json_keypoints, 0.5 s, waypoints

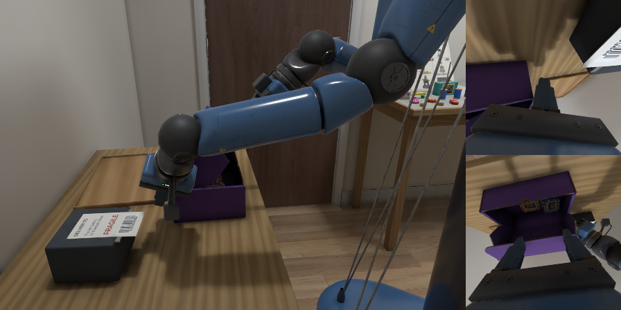R 476 51 983, 70 12 -71, -17 99 0, 76. L 646 161 859, 38 -51 -78, 93 16 34, 0. Base. Camera 442 775 1211, 7 -92 -38, -100 -7 -3
{"right": {"points": [392.4, 37.3, 1067.4, 484.2, 4.2, 982.7, 468.1, 98.6, 982.5]}, "left": {"points": [600.5, 221.6, 952.4, 655.0, 162.4, 862.8, 636.5, 159.2, 855.9]}, "base": [0.0, 0.0, 0.000]}

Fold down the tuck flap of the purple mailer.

{"right": {"points": [419.4, 41.3, 1029.4, 511.1, 8.1, 944.6, 495.1, 102.7, 944.5]}, "left": {"points": [599.3, 220.9, 950.5, 653.4, 161.7, 860.7, 634.8, 158.6, 853.8]}, "base": [-0.1, 0.0, 0.000]}
